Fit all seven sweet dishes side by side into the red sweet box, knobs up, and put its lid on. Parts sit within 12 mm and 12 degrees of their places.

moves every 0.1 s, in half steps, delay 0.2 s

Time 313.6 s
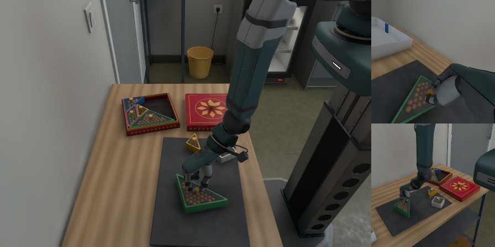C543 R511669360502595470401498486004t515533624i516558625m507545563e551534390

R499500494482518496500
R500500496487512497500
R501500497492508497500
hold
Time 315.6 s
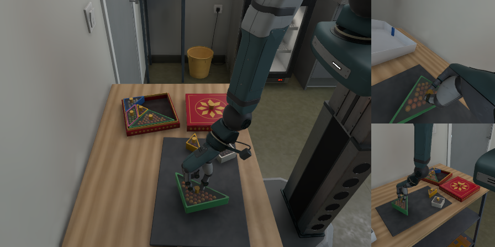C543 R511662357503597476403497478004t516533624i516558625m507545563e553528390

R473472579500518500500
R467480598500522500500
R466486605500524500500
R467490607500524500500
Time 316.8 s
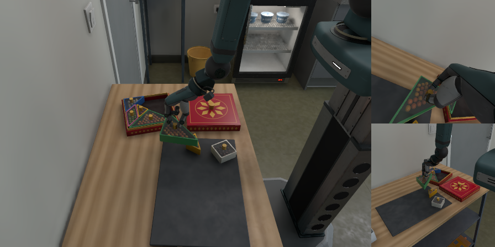C543 R493651415492597477403498523004t516533624i516558625m507545563e547516424

R472504613501522502500
R474508612500522500500
R474508612500522500500
R477510608500520500500
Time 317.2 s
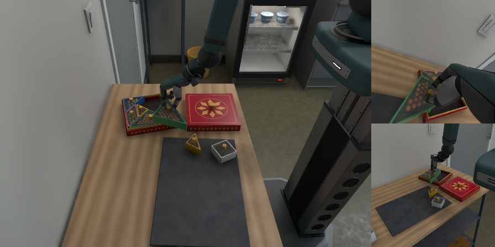C543 R486652438488597478408498539004t516533624i516558625m507545563e546518437

R479514600501518502500
R484518582501514502500
R489520562502510499500
R495520534
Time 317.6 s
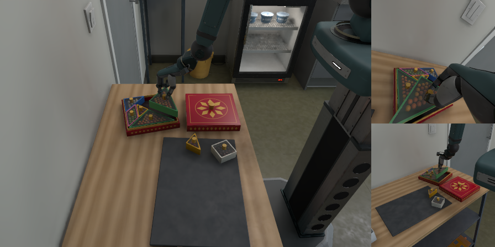C543 R481655459485597480415498552004t516533624i516558625m507545563e546522449

R498520514501502502500
R500514504
hold
hold
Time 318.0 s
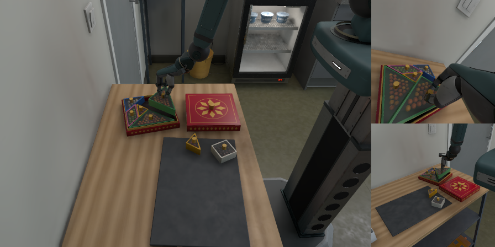C543 R480659465485597481417498555004t516533624i516558625m507545563e545527453

hold
hold
R498506501501498497500
R497514499501498493500
R497524499
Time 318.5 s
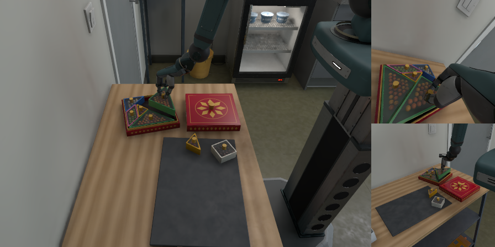C543 R480660465484597481417497555004t516533624i516558625m507545563e545528454

R499530498
R503532496500498500500
R505530493
R506526490
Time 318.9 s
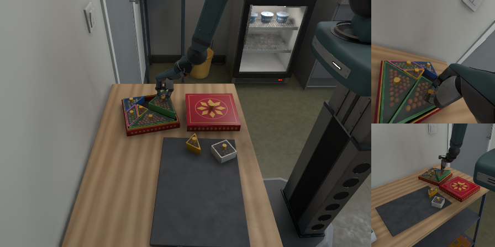C543 R480664465488597481416500554004t516533624i516558625m507545563e544532454

R507522492
R503512496
hold
hold
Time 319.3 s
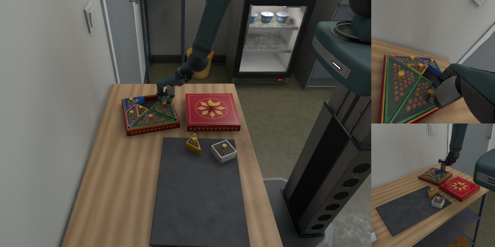C543 R481670464488597481415500553004t516533624i516558625m507545563e543537453

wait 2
Rt500504499i500496499
Rt500499500i500499500
Rt500498500i500502500
Rt500496500i499504500
Rt500493500i499509500m500500502
Rt500495500
Rt500498500i500504500m500498505
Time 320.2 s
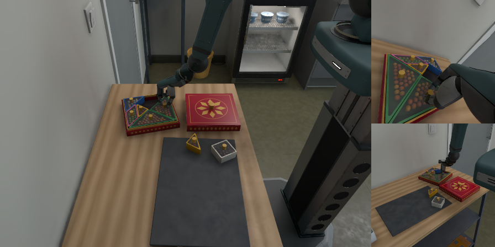C543 R481671464488597481415500553009t515529624i515561626m507545564e543537453

Rm500499504
R500496500m500499507
R502488499
R504478498500502504500m499500504
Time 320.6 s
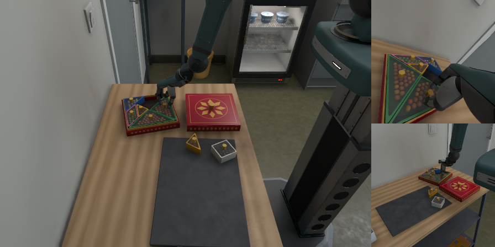C543 R481671464488597481415500553015t515526624i515567626m507544569e543537453

R504468495500504513500
R515464481497506521500m500500501
R531462459494506528500
R542464438491506527500
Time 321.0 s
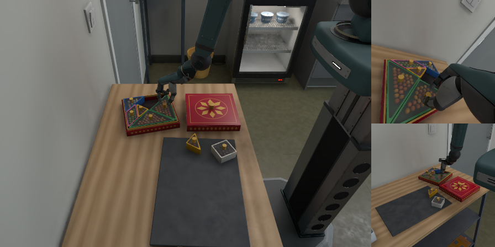C543 R481665463481596481417494555014t515526624i515567626m506543573e543534453

R550474423486502521500
R553484415484500513500
R553492410485498505500
R552498408484496499500
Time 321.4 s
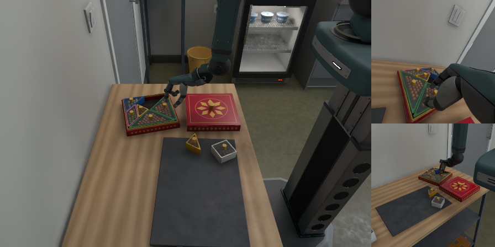C543 R490658449465590475420485558014t515526624i515567626m506543574e543529448

R554502407484494495500
R551508411483494493500
R547514416484494490500
R541520427486496489500
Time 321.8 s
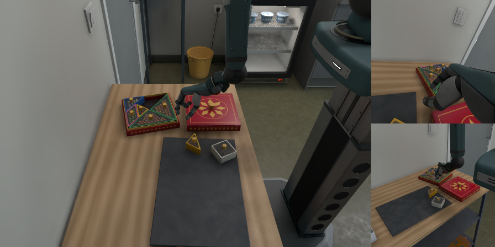C543 R502658430466587463418493557014t515526624i515567626m506543574e542528438

R532522443488498490500
R521524462493498495500
R511522478495498498500
R505514488497500499500
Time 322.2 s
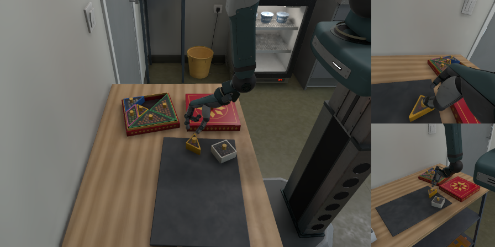C543 R510662417473585454417503555014t515526624i515567626m506543574e541530428

R503508496
hold
hold
hold
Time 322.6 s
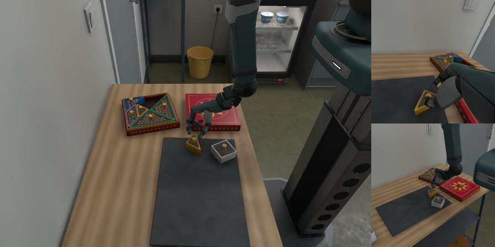C543 R511665415474584453417505555014t515526624i515567626m506543574e541533425

hold
R500506500
R500514500
R500520500
R500524500t500505500i500493499
R500518500t500511500
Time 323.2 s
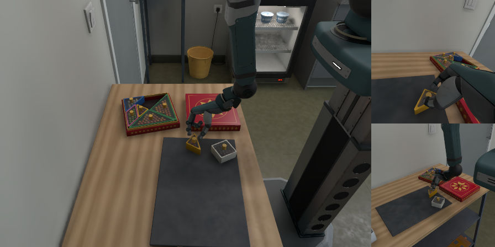C543 R511667415474584453417505555014t515526624i515567626m506543574e540535425

R500512500
Rt500504500i501496500
Rt500500499i500500501
Rt500504498i501496499m500500499
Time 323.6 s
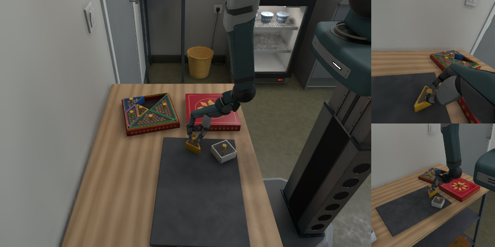C543 R511670415474584453417505555004t515534625i515561625m507543574e540539425

Rt500506498i500495498m500500497
Rt500507499i501494498
Rm500500497
Rm500500497
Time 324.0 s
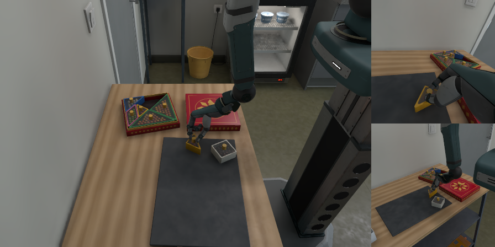C543 R511670415474584453417505555003t515534624i516560625m507543572e540539425

R499496498m500500497
R498494496m500500497
R498494487500498500500
R499498480500496500500m500500497
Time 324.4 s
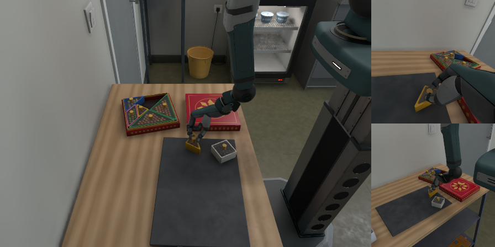C543 R511670414474584453416505555002t515535624i516561625m507543568e540539425

R499504485500496500500
R499508494
R500504500502498499500
R501500502506494499500
